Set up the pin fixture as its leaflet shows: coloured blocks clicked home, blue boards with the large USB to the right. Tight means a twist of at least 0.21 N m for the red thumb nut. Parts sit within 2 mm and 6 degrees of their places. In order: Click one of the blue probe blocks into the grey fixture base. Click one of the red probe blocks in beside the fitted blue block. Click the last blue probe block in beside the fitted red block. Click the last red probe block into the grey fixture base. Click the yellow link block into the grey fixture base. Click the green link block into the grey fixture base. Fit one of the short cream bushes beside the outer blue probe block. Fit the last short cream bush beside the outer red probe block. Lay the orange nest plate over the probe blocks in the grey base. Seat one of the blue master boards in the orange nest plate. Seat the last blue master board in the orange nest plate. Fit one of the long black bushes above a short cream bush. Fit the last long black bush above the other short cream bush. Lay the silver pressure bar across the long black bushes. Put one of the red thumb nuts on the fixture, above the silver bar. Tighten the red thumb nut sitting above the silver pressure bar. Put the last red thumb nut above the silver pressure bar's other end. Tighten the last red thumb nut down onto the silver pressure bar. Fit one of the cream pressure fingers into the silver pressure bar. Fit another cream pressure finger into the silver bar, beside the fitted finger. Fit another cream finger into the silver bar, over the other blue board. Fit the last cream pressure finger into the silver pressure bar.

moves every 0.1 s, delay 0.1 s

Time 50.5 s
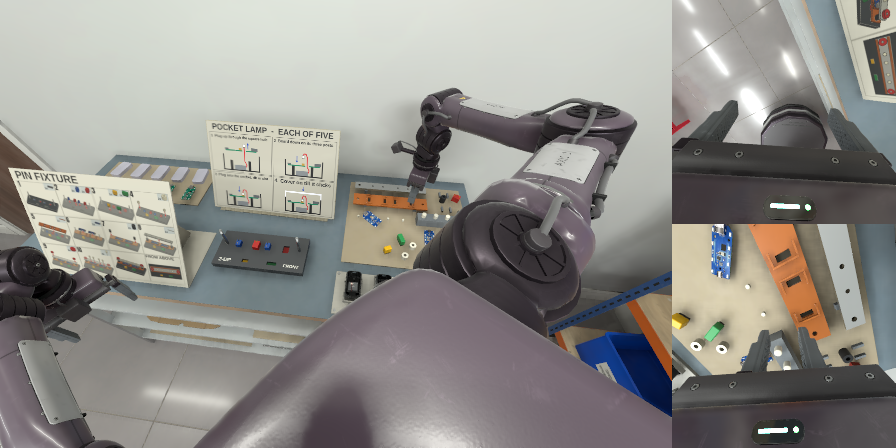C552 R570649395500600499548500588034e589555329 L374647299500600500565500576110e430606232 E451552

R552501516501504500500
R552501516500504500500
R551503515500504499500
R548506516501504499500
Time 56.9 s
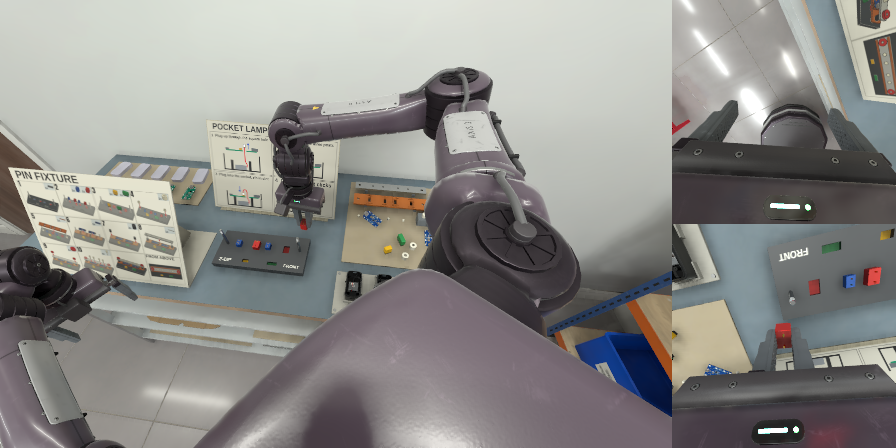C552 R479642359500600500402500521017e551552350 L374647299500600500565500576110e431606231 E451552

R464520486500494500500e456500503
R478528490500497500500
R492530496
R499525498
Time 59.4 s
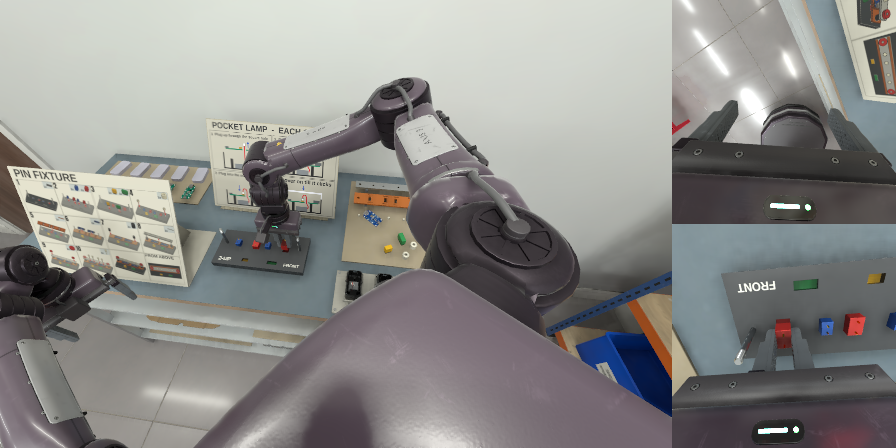C552 R466660355500600500401500512017e532556351 L374646299500600500565500576110e431605232 E451552

R500505499
hold
hold
hold
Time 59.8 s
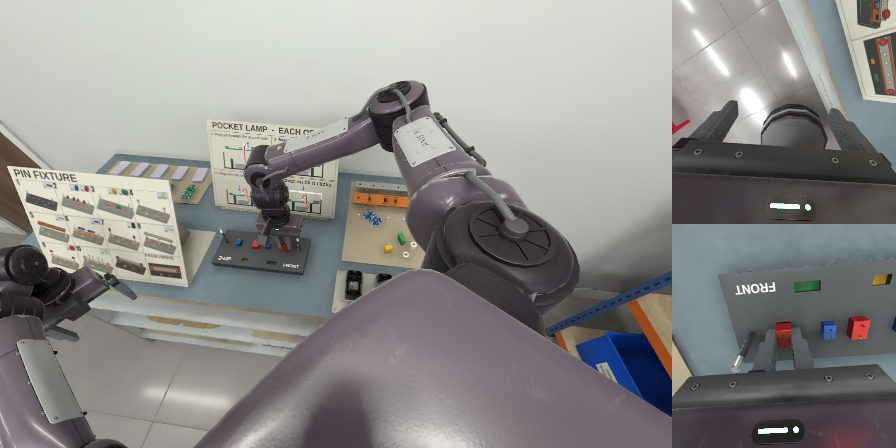C552 R466662355500600500401500512017e531557351 L374646299500600500565500576110e431605232 E451552

R500504499
R500507499
R501509499
R501507499
R501506499
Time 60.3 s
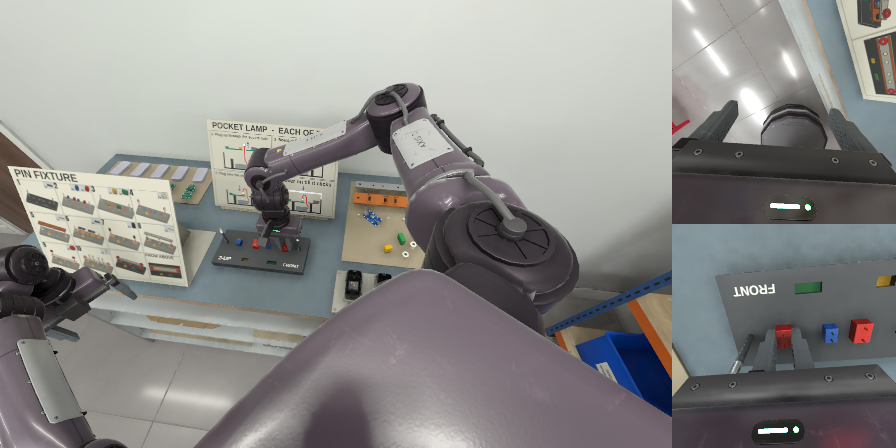C552 R466664355500600500401500512017e531558351 L374646299500600500565500576110e431605232 E451552

R501507499
hold
hold
R501504499
R501500499
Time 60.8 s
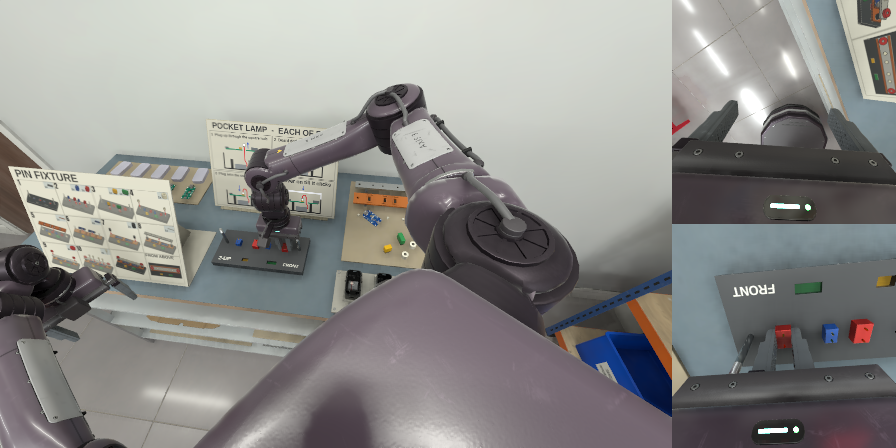C552 R465664356500600500401500512017e530558351 L374646299500600500565500576110e430605233 E451552

R501497499
R501495499
R500494499
hold
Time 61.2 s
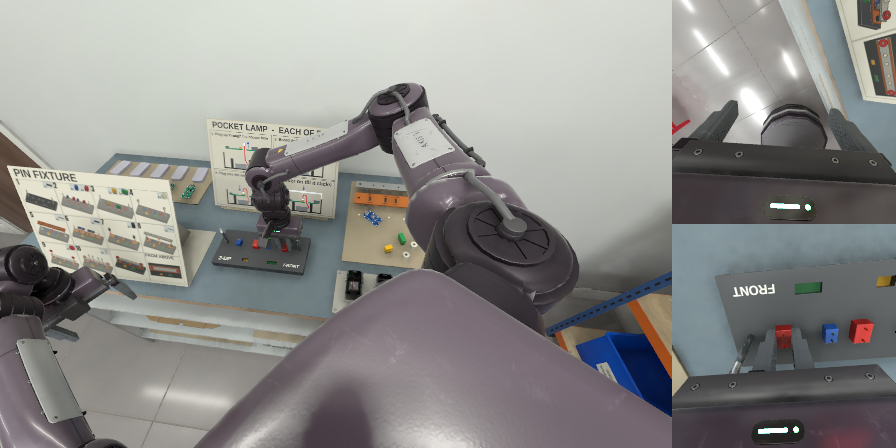C552 R466663355500600500401500512017e531558350 L374646299500600500565500576110e431605232 E451552

hold
hold
R500495499500500500510
R500496499500500500509
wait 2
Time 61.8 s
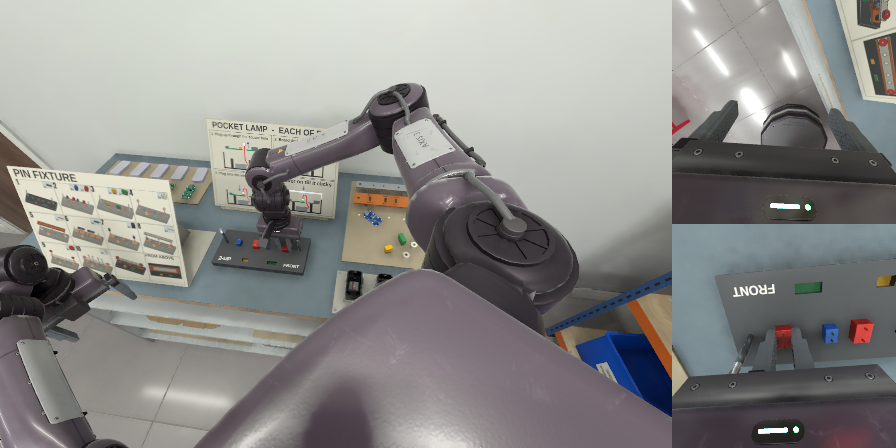C552 R466663355500600500401500512025e531558351 L374646299500600500565500576110e431605232 E451552

hold
hold
hold
hold
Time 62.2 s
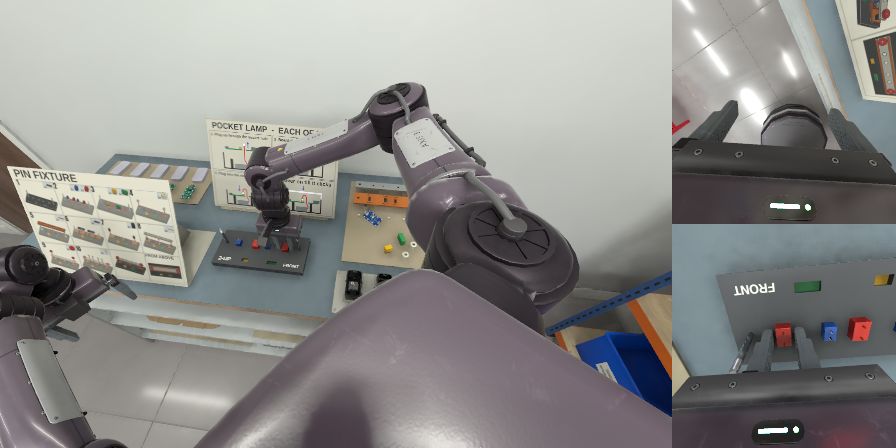C552 R466663355500600500401500512026e531558351 L374646299500600500565500576110e431605232 E451552

hold
R501490499
R501479499
R501468499
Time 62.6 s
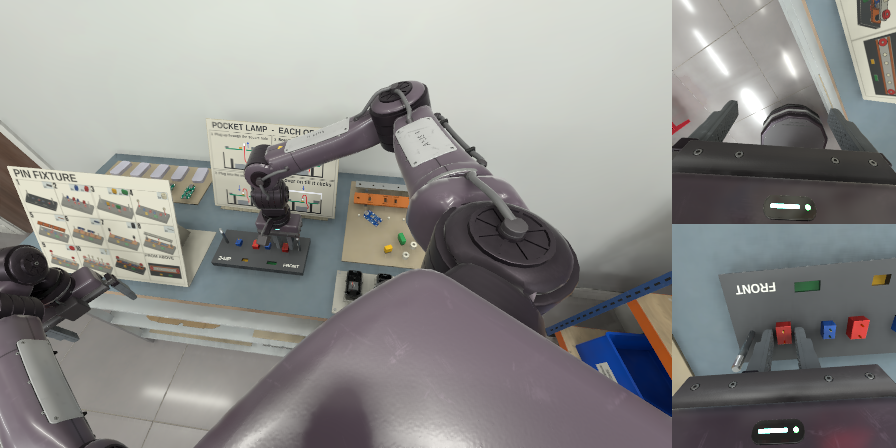C552 R466660355500600500401500512026e531557351 L374646299500600500565500576110e431605232 E451552

R505462498500500500504
R520463498500503500500e522484501
R536470499500507500500e536487498 Le496493501
R548484499500514500500e545494494
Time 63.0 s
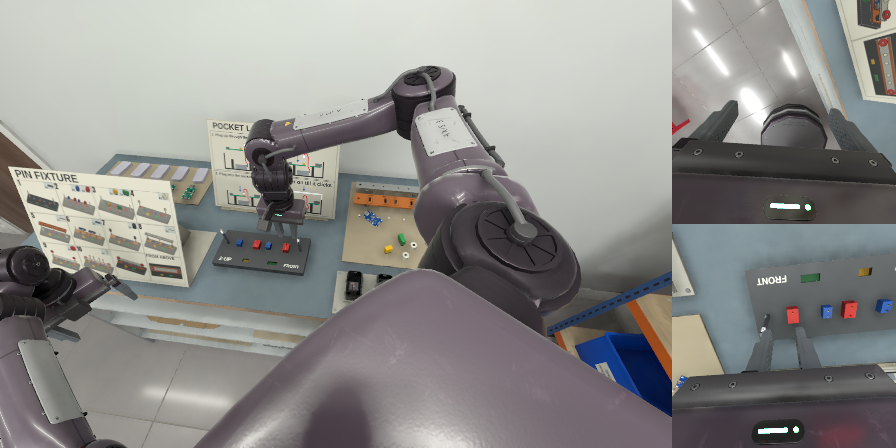C552 R472646355500600500401500515030e539552351 L374647299500600500565500576110e431606232 E451552

R553496498500520500500
R554503498500525500500
R554506498499528499500
R554507498499530499500
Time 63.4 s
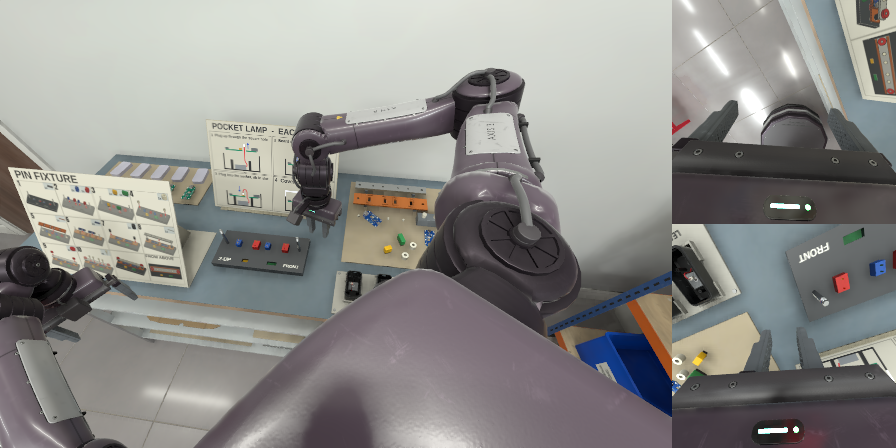C552 R494644355499600500411499546030e561551347 L374647299500600500565500576110e430605232 E451552

R554507498500531500500
R555507498500530500500
R554507499500529500500
R553509499500526499500
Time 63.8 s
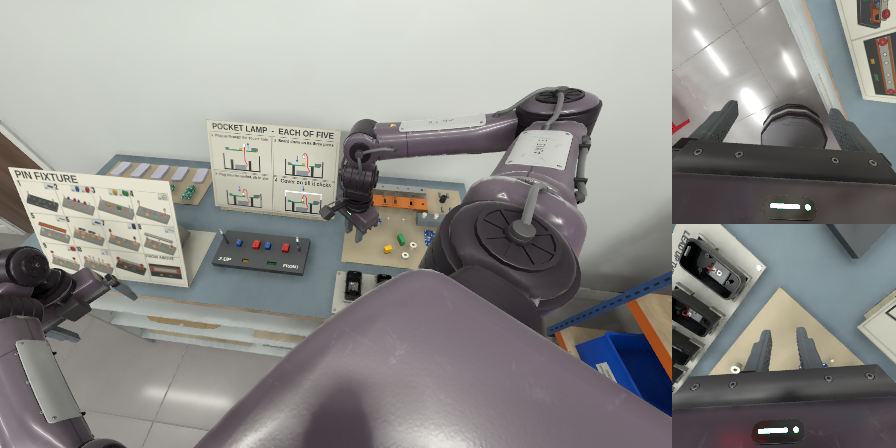C552 R518648355499600500441500581030e582553335 L374647299500600500565500576110e430605232 E451552

R550511498500521499500
R542513498500515500500
R532516499500509500500e513501482
R519517499
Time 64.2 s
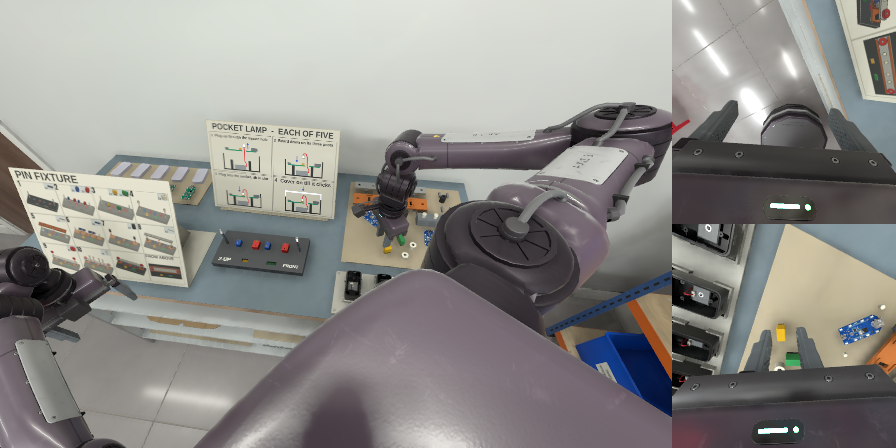C552 R538653355500600500467500594030e595552322 L374647299500600500565500576110e430605232 E451552

R508515500
R502509499
hold
hold
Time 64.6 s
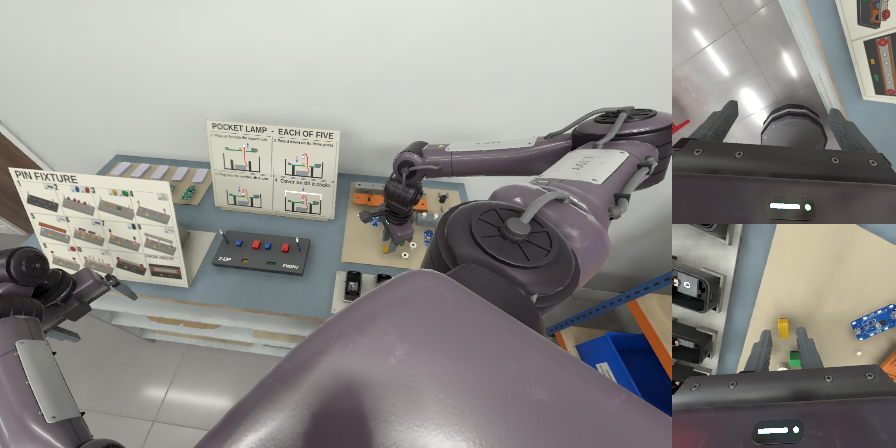C552 R542659355500600500468500595030e596553320 L374647299500600500565500576110e430605232 E451552

R501499498
R501500499
R500506499
R500512498
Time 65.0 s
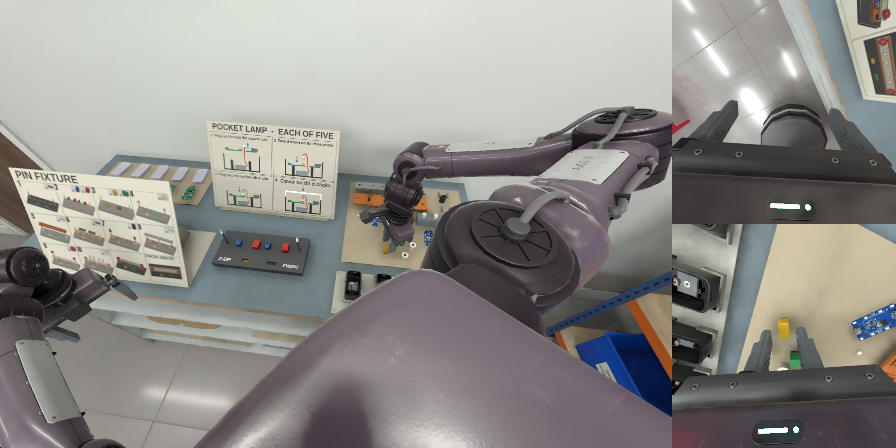C552 R542660355500600500468500595030e596552321 L374647299500600500565500576110e430605232 E451552

R500514498501499500500
R501513499
R501507499
hold
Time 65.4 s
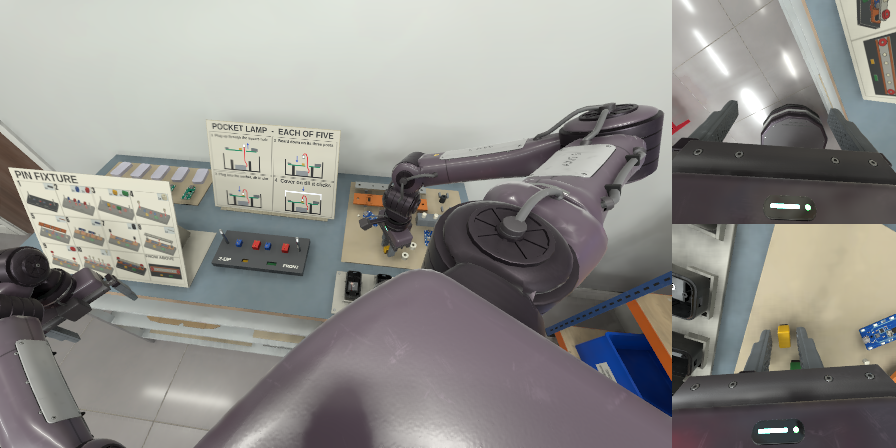C552 R542666355500600500468500595030e594552323 L374647299500600500565500576110e430605232 E451552

R500499498500500500500
R500499499500500500470
R500499499
hold
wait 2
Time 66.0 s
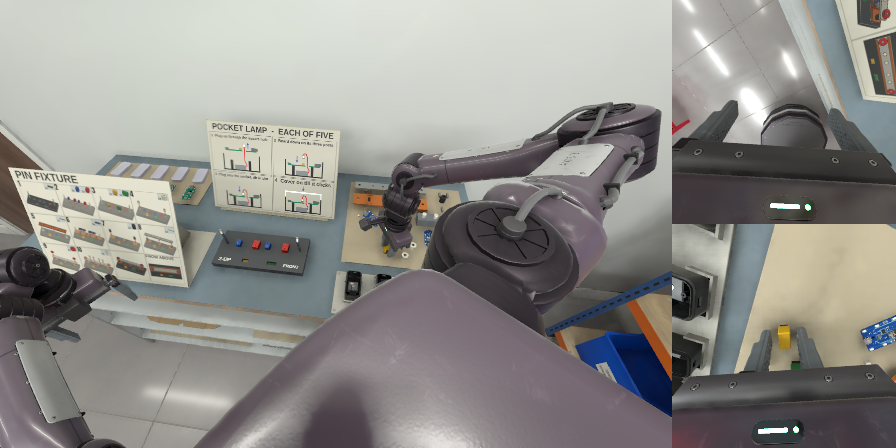C552 R542666355500600500468500595018e594552323 L374647299500600500565500576110e430605232 E451552

hold
hold
hold
R498490498
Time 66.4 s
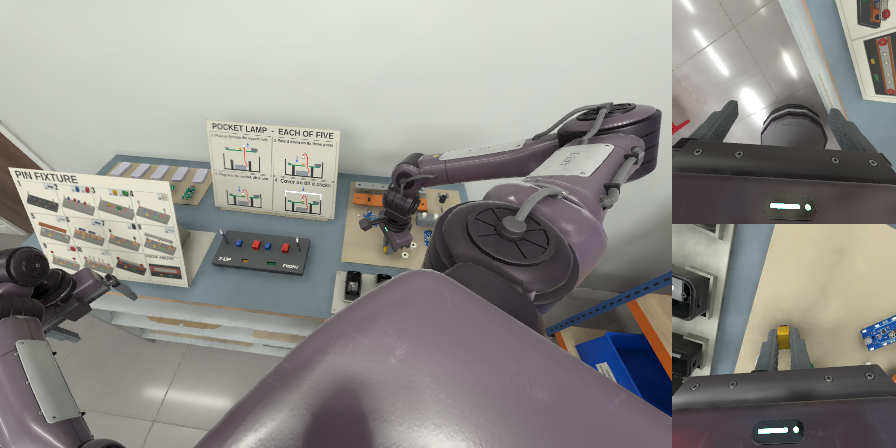C552 R542666355500600500468500595013e594552323 L374647299500600500565500576110e430605232 E451552

R494482497
R483482494500501500500
R471485491500502500500
R459488489500503500500
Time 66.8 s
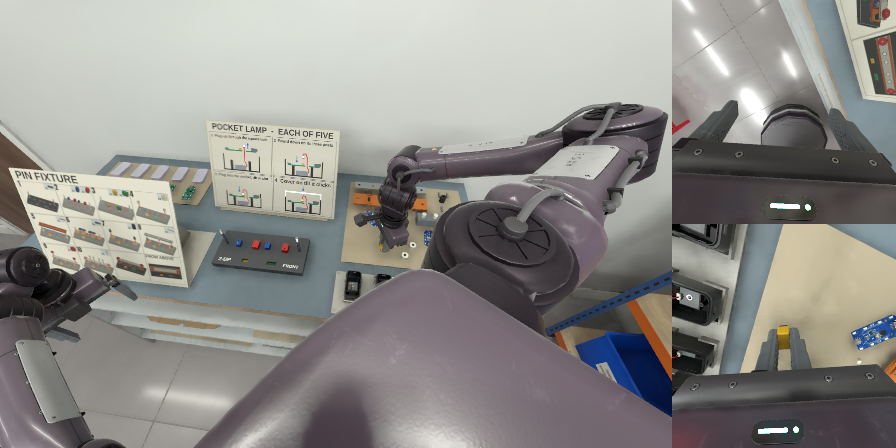C552 R536660353500600500469500595013e594552323 L374647299500600500565500576110e430605232 E451552

R453492487500505500500
R450494485500506500500
R450495485500506500500
R450495486500507500500
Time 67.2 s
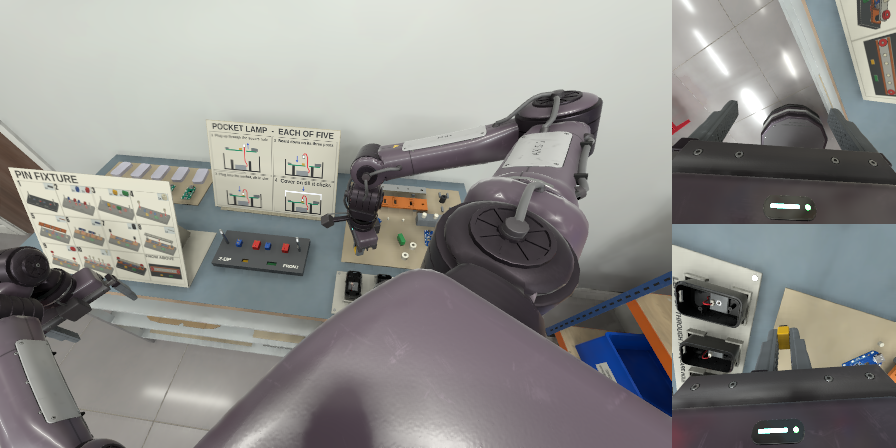C552 R516657348500600500476500597013e583553334 L374647299500600500565500576110e430605232 E451552

R449495488500508500500e450499529
R449495489499508500500e447497525
R449494492500508500500e447497520
R449495494500509501500
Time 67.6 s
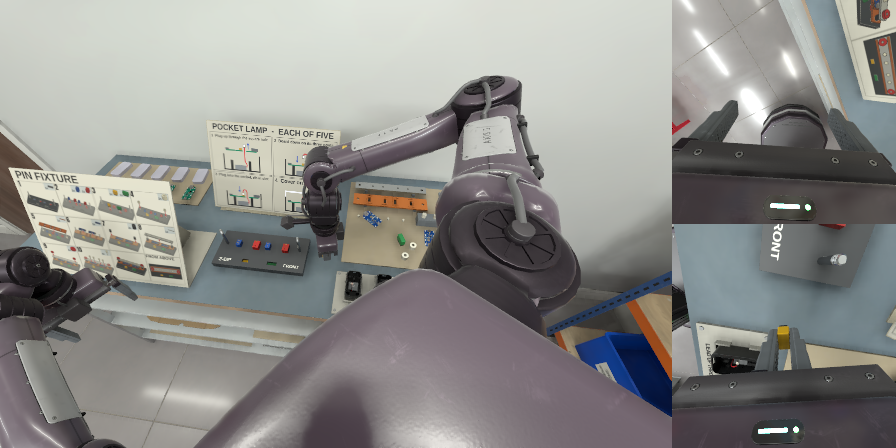C552 R491655343501600500489500599013e557553348 L374647299500600500565500576110e430605232 E451552

R448495495500509501500
R449495497500508500500
R448495500500507500500
R448495502500507500500
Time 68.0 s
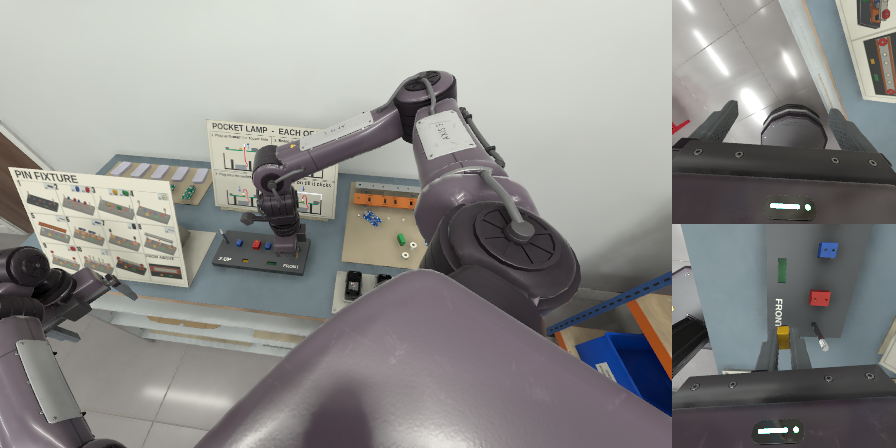C552 R468653343500600500502500600013e535554351 L374647299500600500565500576110e431605232 E451552

R449495502500507501500
R450497503501506501500e451500491
R452499504501504500500 Le498499499
R459504503501503500500
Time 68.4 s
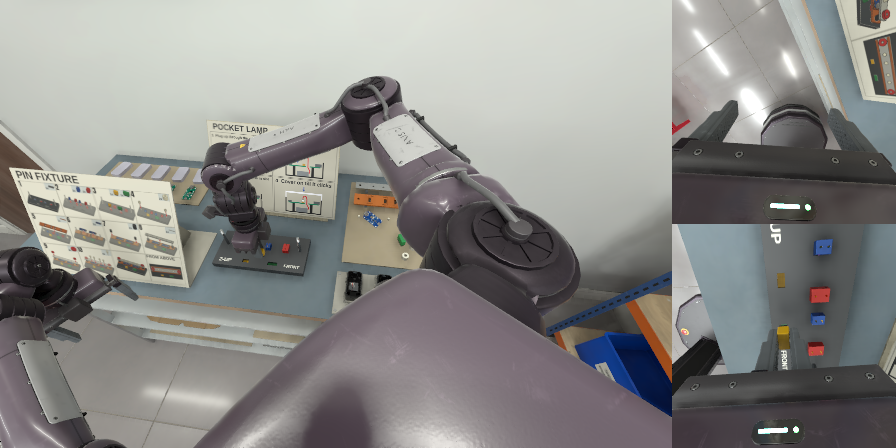C552 R448653344500600500510500599013e519555349 L374648299500600500565500576110e431606232 E451552

R469509501
R483512501
R496514500500500501500
R501509499
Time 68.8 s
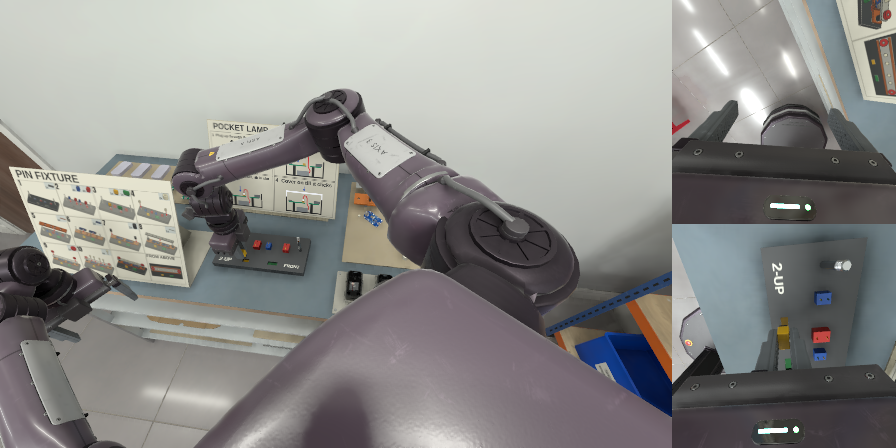C552 R437657345501600500512500599013e506558344 L375647299500600500565500576110e432606231 E451552

hold
hold
hold
hold
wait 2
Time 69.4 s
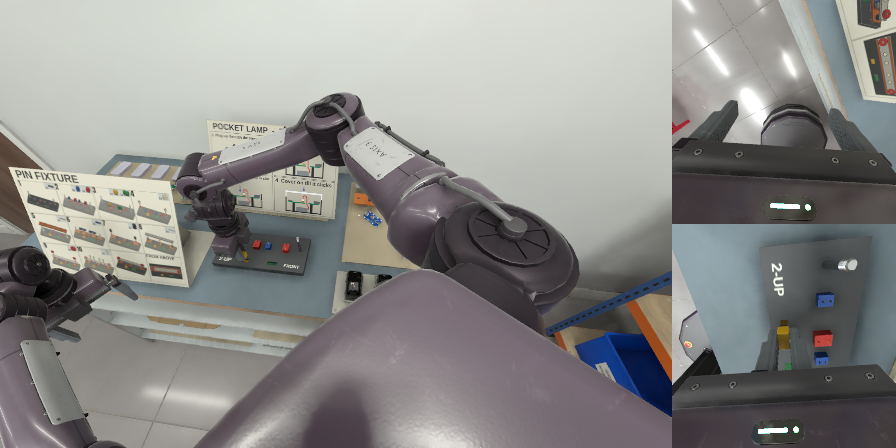C552 R437658345500600500512500599013e505559344 L374647299500600500565500576110e431606231 E451552

R501502499
R501505499
R500507499
R500507499
R501506499
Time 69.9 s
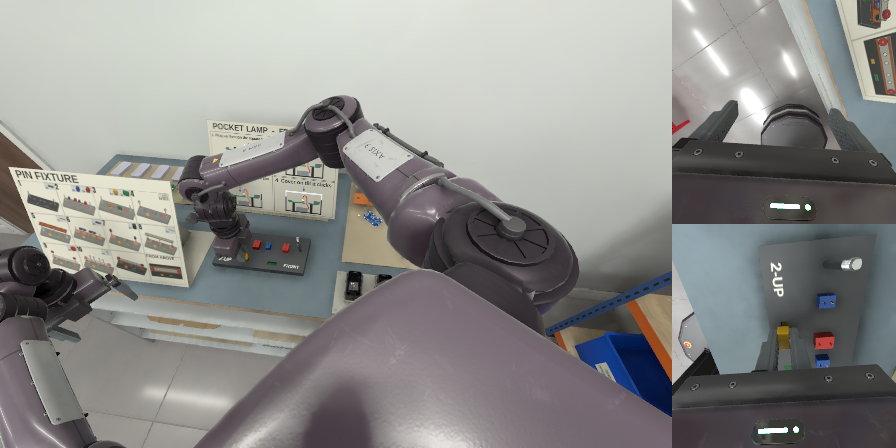C552 R437660345500600500512500599013e505560344 L374647299500600500565500576110e431606231 E451552

R501505499
hold
hold
hold
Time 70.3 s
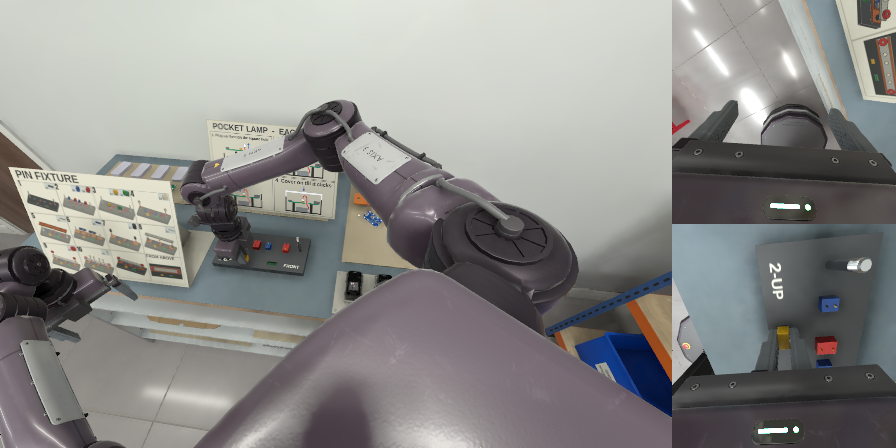C552 R437663345500600500512500599013e504561343 L374647299500600500565500576110e431606231 E451552

R501502499
R501505499
R501506499
R501507498
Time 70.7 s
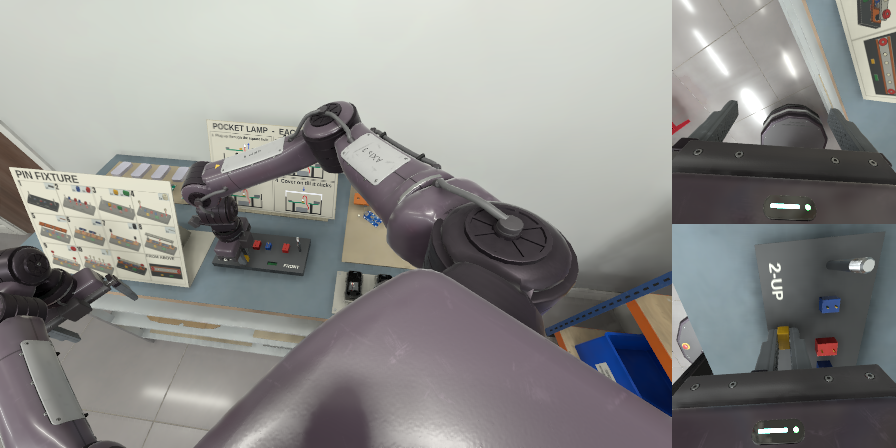C552 R437664346500600500512500599013e504562343 L374647299500600500565500576110e431606232 E451552

R501509498
R501510498
hold
hold
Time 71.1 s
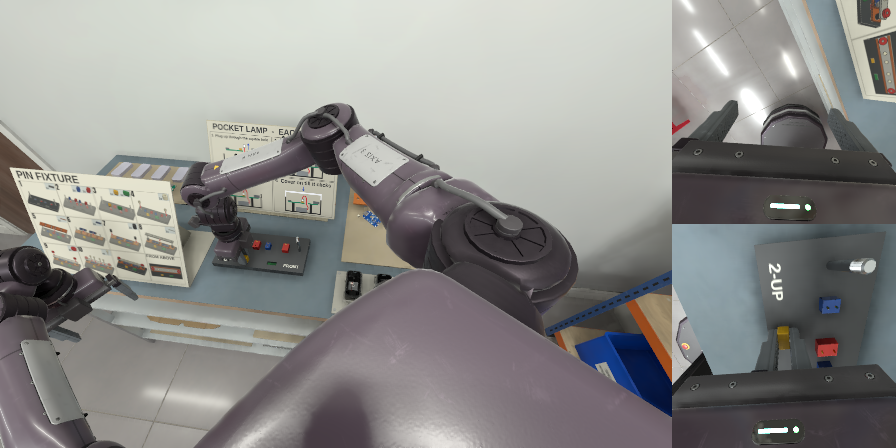C552 R436664346500600500512500599013e503562343 L374647299500600500565500576110e431606232 E451552

R501505499
R501502499
R501499499
R501497499
R501496499
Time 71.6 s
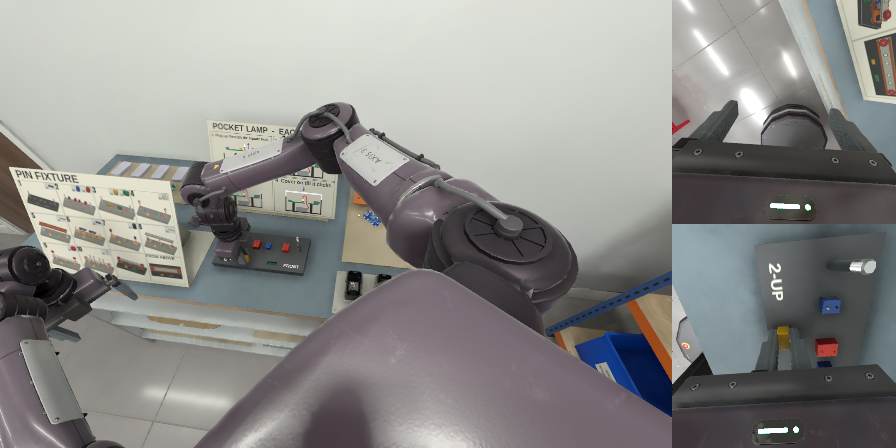C552 R437664346500600500512500599013e504562343 L374647299500600500565500576110e431606232 E451552

hold
hold
R501497498500500500510
R501498498500500500509
Re495497498
